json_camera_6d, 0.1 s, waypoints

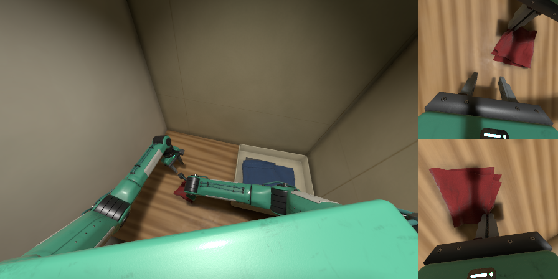R -66 289 893, 3 40 92, 47 -81 34, 4. L -180 161 927, 28 71 65, -49 69 -54, 50. Base. Head -9 52. Camera 906, 0 -62 -79
{"right": {"position": [-0.066, 0.289, 0.893], "rotation": [-0.881, -0.424, 0.211, 0.473, -0.812, 0.343], "gripper": 0.004}, "left": {"position": [-0.180, 0.161, 0.927], "rotation": [0.828, 0.167, -0.535, -0.487, 0.688, -0.538], "gripper": 0.050}, "base": [0.000, 0.000, 0.000], "head": [-0.151, 0.902]}

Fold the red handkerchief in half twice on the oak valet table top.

{"right": {"position": [-0.070, 0.279, 0.872], "rotation": [-0.883, -0.424, 0.201, 0.467, -0.836, 0.287], "gripper": 0.005}, "left": {"position": [-0.180, 0.161, 0.927], "rotation": [0.828, 0.167, -0.535, -0.487, 0.688, -0.539], "gripper": 0.050}, "base": [0.000, 0.000, -0.001], "head": [-0.149, 0.905]}
